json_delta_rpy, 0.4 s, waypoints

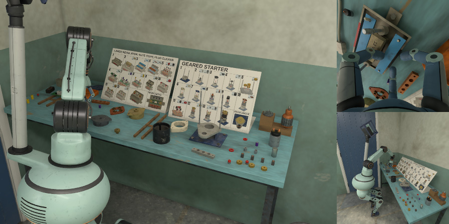R 413 350 32, -23 2 -97, 97 2 -23, 38, tips 0 -29 133, 23 13 133, -23 13 133. Base. Camera -867 -783 783, 81 38 -44, 43 -90 1

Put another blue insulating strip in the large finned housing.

{"arm": {"position": {"x": 0.9, "y": -0.1, "z": 6.7}, "rotation": {"roll": 0.0, "pitch": -0.4, "yaw": 0.0}, "grip": 0.25, "thumb": {"thumb_x": 0.0, "thumb_y": 4.5, "thumb_z": -1.5}, "index": {"index_x": 0.2, "index_y": 0.2, "index_z": -0.1}, "middle": {"middle_x": 0.2, "middle_y": -0.3, "middle_z": -0.4}}}
